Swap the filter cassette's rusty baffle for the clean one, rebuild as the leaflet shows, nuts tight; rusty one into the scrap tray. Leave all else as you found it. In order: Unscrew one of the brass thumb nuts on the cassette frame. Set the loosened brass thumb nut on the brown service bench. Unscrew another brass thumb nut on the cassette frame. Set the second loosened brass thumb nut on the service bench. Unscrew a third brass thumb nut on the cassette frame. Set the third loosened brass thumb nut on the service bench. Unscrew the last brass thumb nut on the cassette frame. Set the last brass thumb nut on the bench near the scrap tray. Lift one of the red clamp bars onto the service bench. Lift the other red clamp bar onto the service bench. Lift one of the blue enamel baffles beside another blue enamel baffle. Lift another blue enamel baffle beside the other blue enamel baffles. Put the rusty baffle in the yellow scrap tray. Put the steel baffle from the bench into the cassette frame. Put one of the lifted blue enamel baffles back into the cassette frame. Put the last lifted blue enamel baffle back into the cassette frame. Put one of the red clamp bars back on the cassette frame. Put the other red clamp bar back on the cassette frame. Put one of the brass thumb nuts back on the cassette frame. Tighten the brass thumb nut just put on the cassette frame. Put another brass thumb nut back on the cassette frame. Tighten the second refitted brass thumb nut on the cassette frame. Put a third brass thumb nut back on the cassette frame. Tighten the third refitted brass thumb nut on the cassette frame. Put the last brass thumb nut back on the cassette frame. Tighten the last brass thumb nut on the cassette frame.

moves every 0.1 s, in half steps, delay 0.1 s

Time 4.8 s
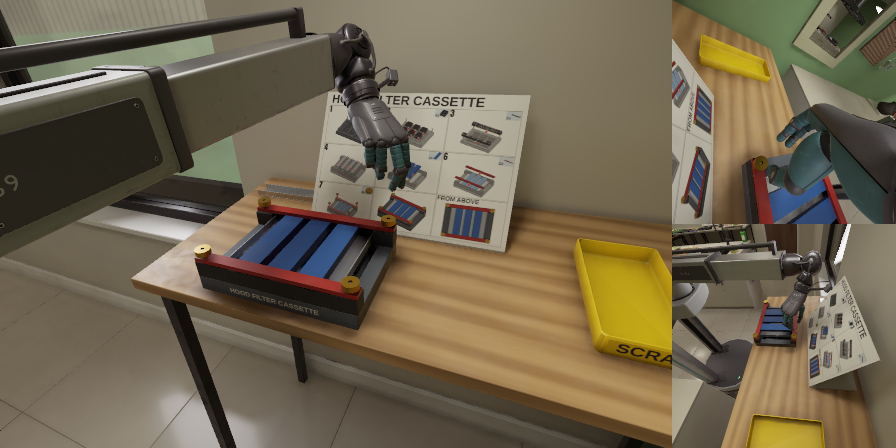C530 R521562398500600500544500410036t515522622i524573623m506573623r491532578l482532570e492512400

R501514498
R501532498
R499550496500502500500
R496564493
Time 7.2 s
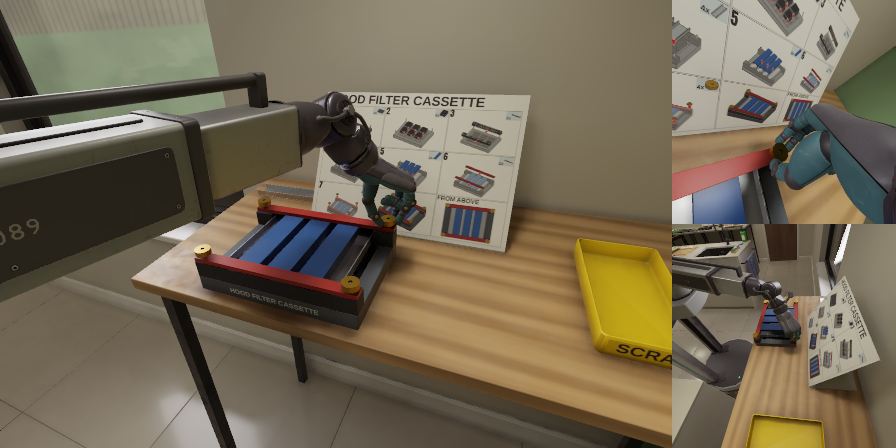C530 R521581396499600499589502545020t516531622i524566623m506564622r492529566l483531557e482529364

R503500503502396499500
R503500503502392499500
R503500503501388502500
R501500504501384502500
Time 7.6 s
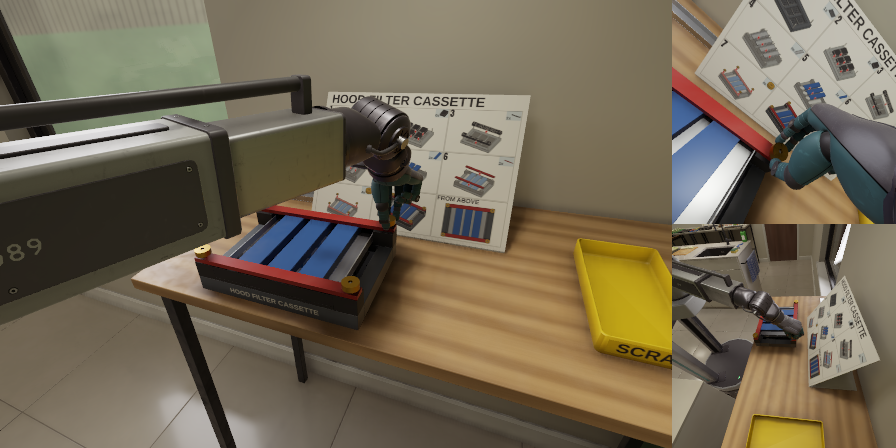C530 R521581396501600499528501596020t516531622i524567623m506564622r492528565l483531557e496529352

R501500504501382502500t499509497i499494499m500496498
R499502504499382502500
R499502504499384502500
R499500504499384502500
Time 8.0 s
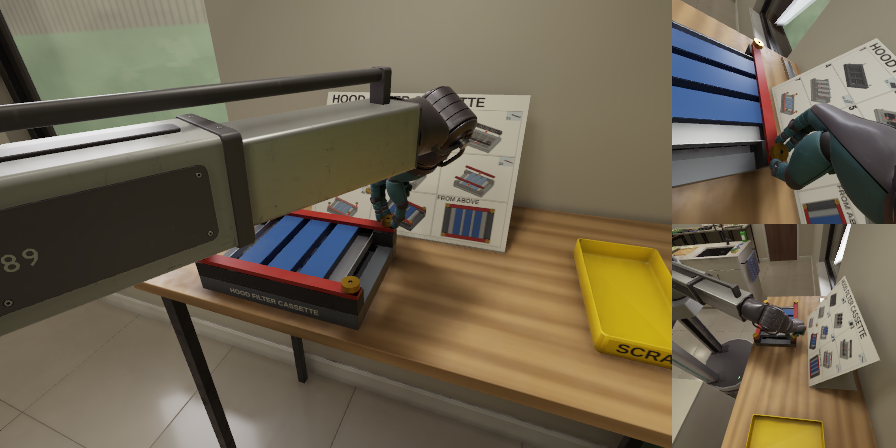C530 R521581396502600500452501588020t515531622i524566623m506564622r492528565l483531557e518529358

R499500502497384503500t500509497i499495499m500496499
R501500502497418503500t500504499i500498500m500498500r500500499
Rt501500500i500501500m500501500r500500501
R500500500499524502500t500499500r499500500
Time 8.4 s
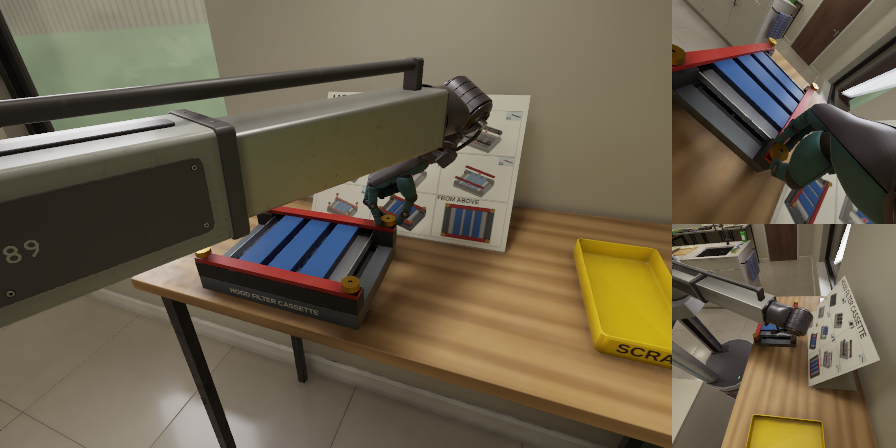C530 R521581397501600501404501528020t515531621i524567623m506564622r492528565l483531557e530529375

R500502500499574502500t500499500i500501500r500500499
R500500500500598500500t500499500i500501500m500501500r500500499
R500498500500606500500t500498500i500502500m500501500
R500498500502606499500t500497500i500503500m500503500
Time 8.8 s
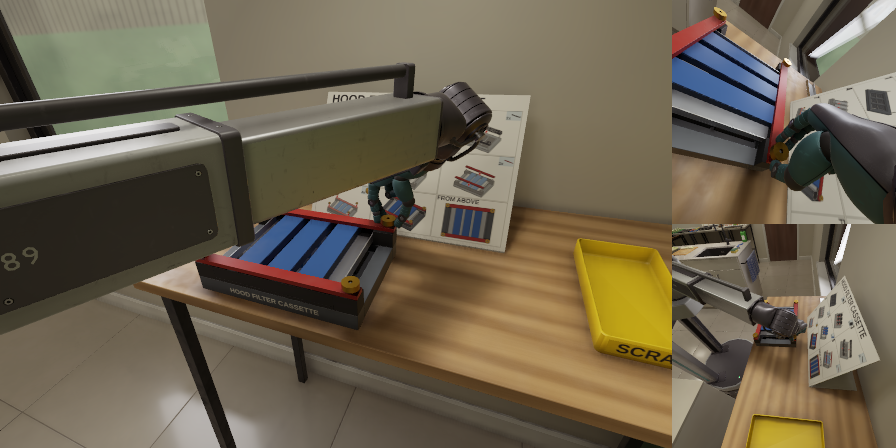C530 R521581396500600499432501573024t515529622i524569623m506567622r492528565l483531557e525529365

R500500500502606499500t500497500r500500501l500500501
R498500501502606499500t500497500r500500504l499501504
R498498501504606499500t500497500m500502500r500502509l500500505
R497498503504606499500l500500509
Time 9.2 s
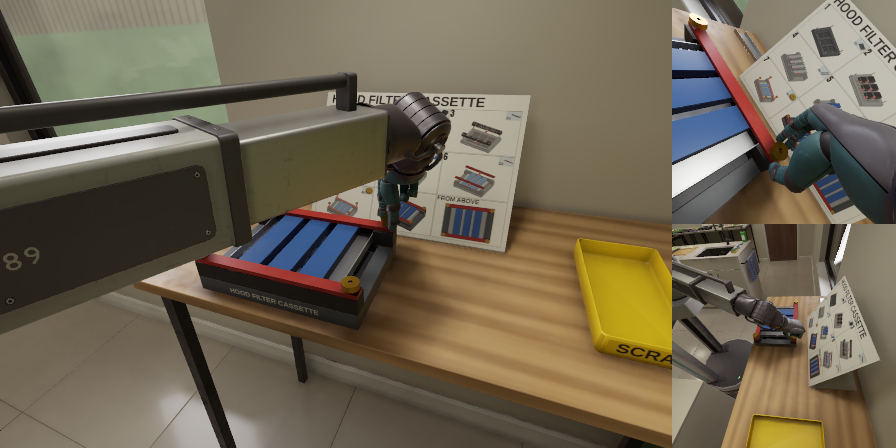C530 R521582396499600499495501600030t515526622i524571623m506570622r492528567l483531558e508529353

R497498503501604498500r499502507l500501507
R499498502501604498500m500501501r499501505l499501507
R499496504501606498500l500500504
R497498505501606498500r500501502l500500504
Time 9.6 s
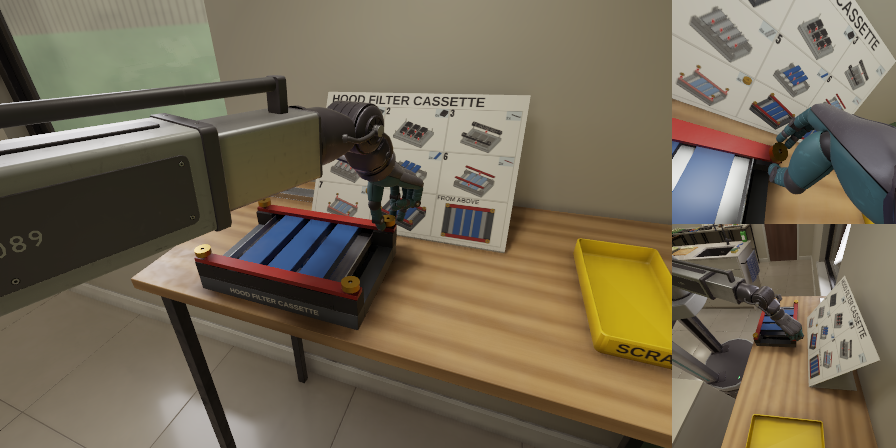C530 R521582396499600499575501566033t515524622i524571623m506571623r491531577l482532568e489529355

R499498504501604498500l500500502
R499498504500604500500l500501502
R499498504500606500500
R501500504499608498500
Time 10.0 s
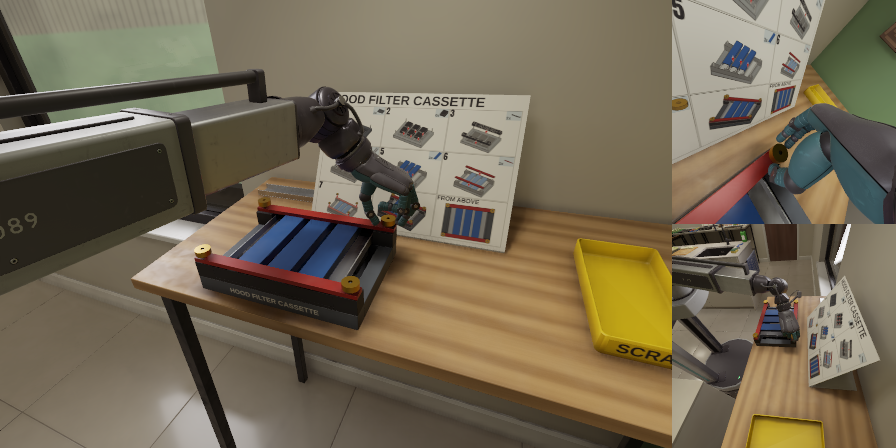C530 R521581396499600501600501492033t515524622i524571623m506572623r491532579l482532570e480529371

R501500504498608499500m500499500
R499500504498606501500t500504500i500496500m500495500
R501500504500604500500i500495500m500494500
R501500502498574501500t500504500i500495500m500494500
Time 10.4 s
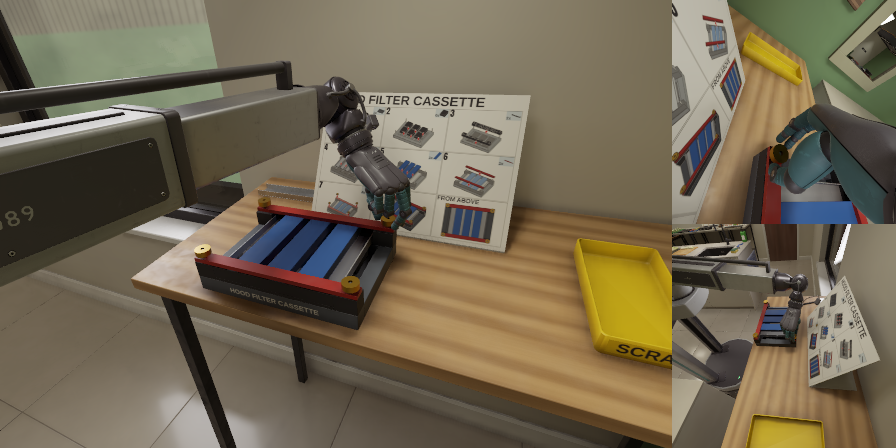C530 R521581396500600501563501422029t515525622i524570623m506569623r491532579l482532570e485529392

Rt500504500i500495500m500494500
R501500502499506502500t501500500i500497500m500499500
Rt501504499m500498499r500499498l501500499
R501500502500500500500t501508498i499498499m500496498r500499496l501499496
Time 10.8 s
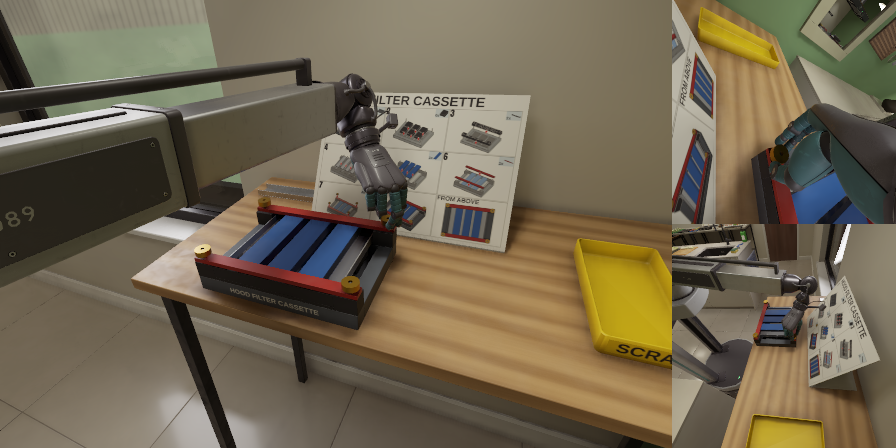C530 R521581396500600500544500410023t515527622i524565623m506565624r491532579l482532570e492529399

R501500502500468500500l502499496
R500500500500426500500t501509498i499496499m500494498r500499496l502499496
R500500500499402498500i500495499r500499496l501499496
R500500500499396498500t501510497r500499496l501499496
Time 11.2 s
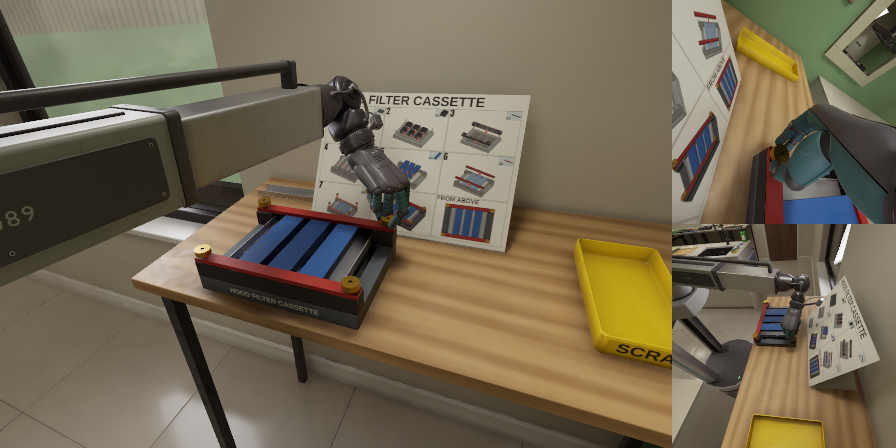C530 R521581396499600500573501432021t515529622i523565623m506564623r491531575l483531565e487529394

R500498500500396500500t500511497i499494499m500494498r500499496l501499496
R500498500500396500500t500512497i499494499r500499496l501500496
R500500500501394498500r500499496
R502500499501396498500r500499496l500500498
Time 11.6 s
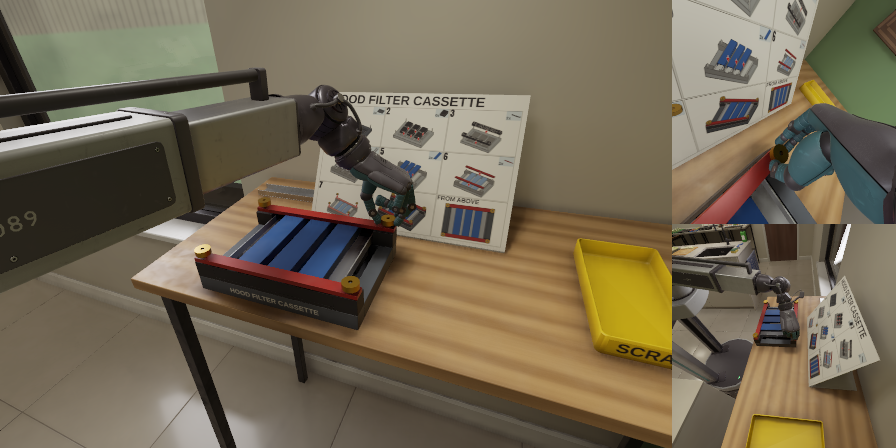C530 R521581396499600499600501505020t516529622i524565623m506564623r492529571l484530560e480529374

R502500499502398499500r500499496l500500498
R502500499500396500500
R504500499500396500500t498511497r500500496l500501499
R504500501501396502500
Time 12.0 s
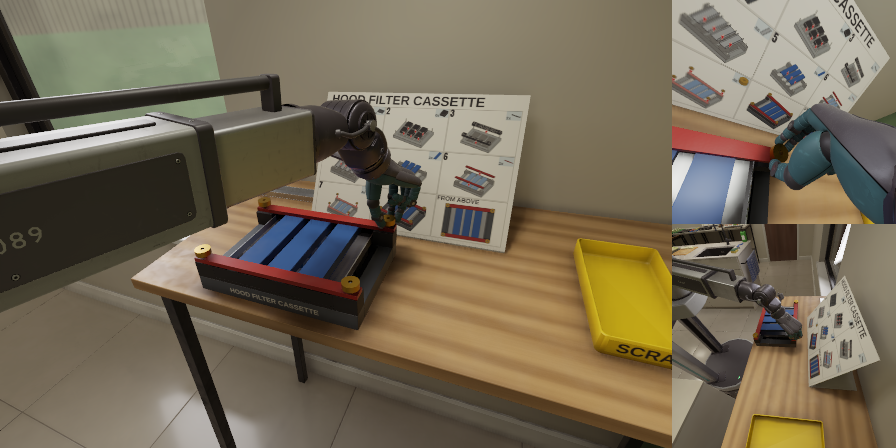C530 R521581396500600498566501575020t516530622i524565623m506564623r492528567l484530557e487529357

R502500501501396502500
R502502501501396502500r500500497
R502502501501396502500
R502502501501394504500
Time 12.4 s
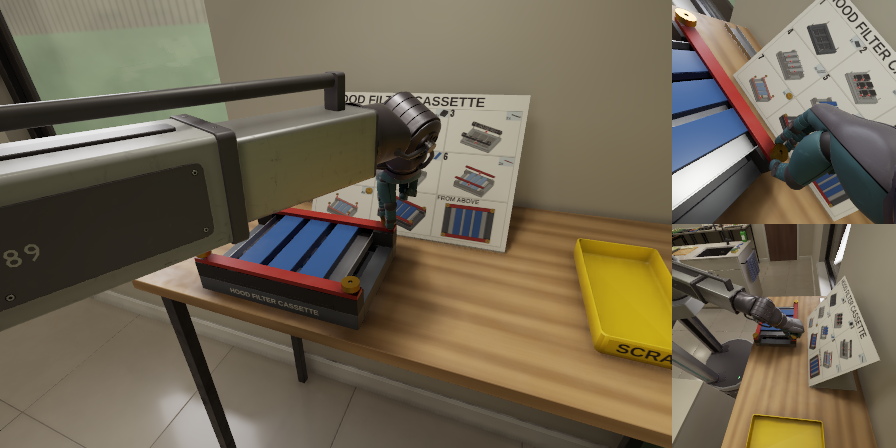C530 R521581396501600499492501600020t515530622i524566623m506564623r492528565l483531557e505529353

R502502501499394504500
R502502501499396502500
R501502502498394501500
R501502502496396501500t499509497
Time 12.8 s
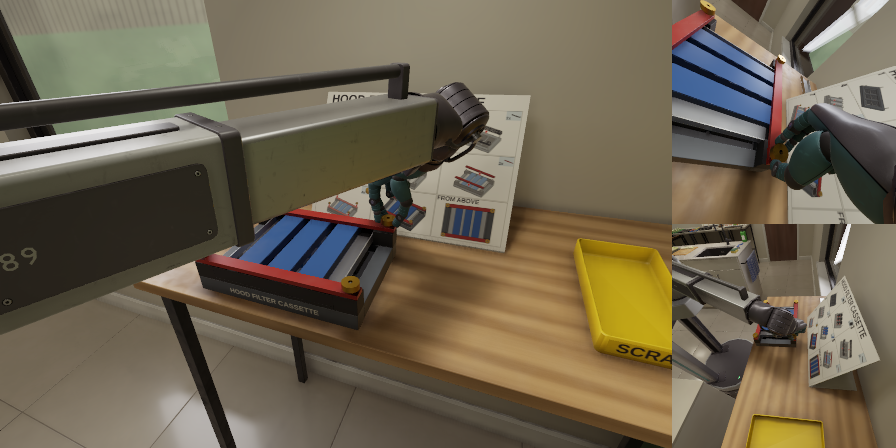C530 R521581396501600501430500571020t515530622i524565623m506564623r492528565l483531557e524529363

R502502501497426503500t500504499i500497500m500497499r500500499l501500500
Rt501500500i500501500m500501500r500500501l500500501
R502502499498526501500t500499500r499500500l500500501
R502502499498574501500t500499500r500500499l500500501
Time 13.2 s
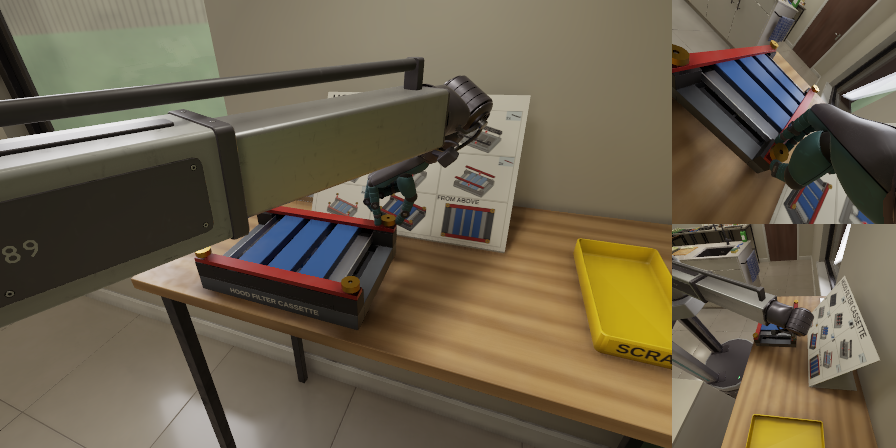C530 R521581397501600501404500529022t515529622i524567623m506565623r492528565l483531557e530529376

R500500500501598502500t500498500i500501500m500501500r500500499l500500499
R500498500501606502500t500498500i500502500m500501500l501500500
R501498498500606500500t500494500i500506499m500506499r500500502l500500502
R499498498502606499500t500496500i499505499r500500505l500500504
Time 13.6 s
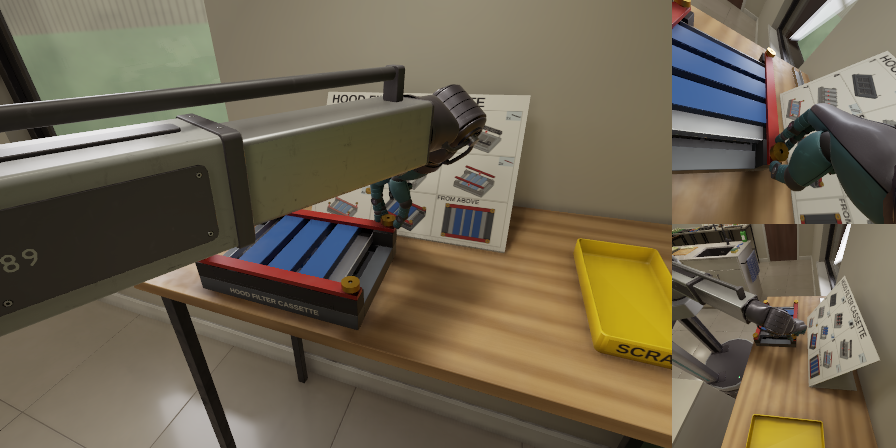C530 R521581396500600499448501585026t515527622i524569624m506567623r492528565l483531556e522529361

R498498501502606499500i499502499m500504500r500502508l500500509
R498498501502606499500r500502507l500501510
R499498502502606499500i500499500r499502506l499501509
R499500502502604499500m500499500
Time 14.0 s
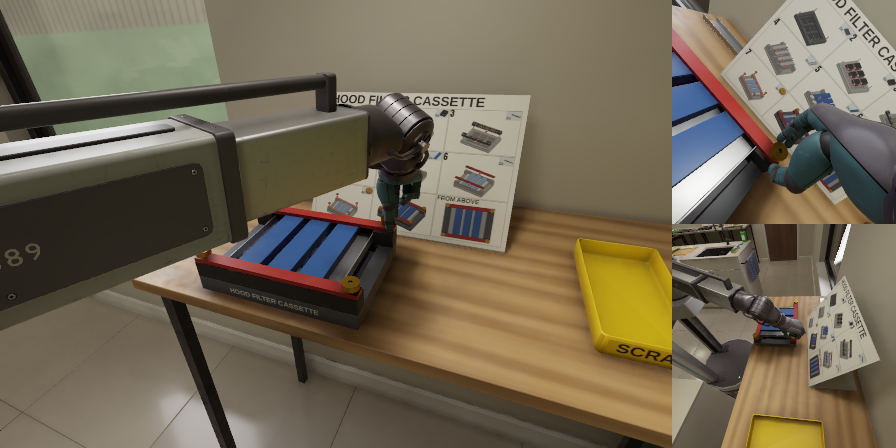C530 R521581396499600499525501597033t514524622i523572623m506572623r492530574l483531565e503529352

R497500503501604498500r499501503l500501504
R497498503501606498500r500501502
R499498504501606498500
R499498504501606498500
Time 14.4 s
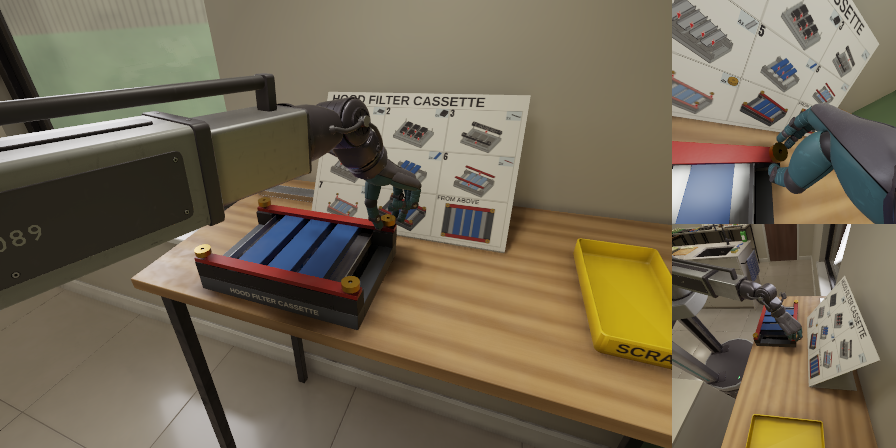C530 R521581396499600499581501558033t514524622i524572623m506571623r491531578l482532569e485529358

R499500504500606500500l500500501
R501500504500606500500
R501500504499608498500
R501500502498608501500t500501500i500501500m500499500
